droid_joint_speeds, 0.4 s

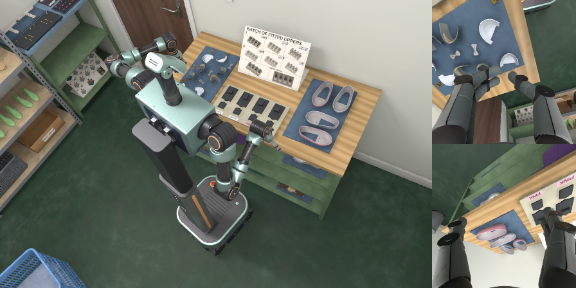R joints -21 9 140 7 -97 -67, 360 -253 166, 37 0 -93, 26 96 10, 126, tips 0 -75 146, 12 74 147, -12 74 147. L joints -10 73 111 71 -87 6, 388 465 206, 0 0 -100, -97 25 0, 13, tips 0 15 145, 12 -14 147, -12 -14 147. Torso joints 876. Base. Camera -351 -803 1726, 28 42 -86, 67 -73 -14

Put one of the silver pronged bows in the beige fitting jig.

[-0.01, -0.02, 0.01, -0.01, 0.00, -0.01, 0.00, 0.000, 0.000, 0.000, 0.000, 0.000, 0.000, 0.000, 0.000, 0.000, -0.04, 0.05, 0.01, 0.04, 0.05, 0.01, 0.90, 0.000, 0.000, 0.000, 0.000, 0.000, 0.000, 0.000, 0.000, 0.000, 0.000, 0.010, 0.020, -0.493]
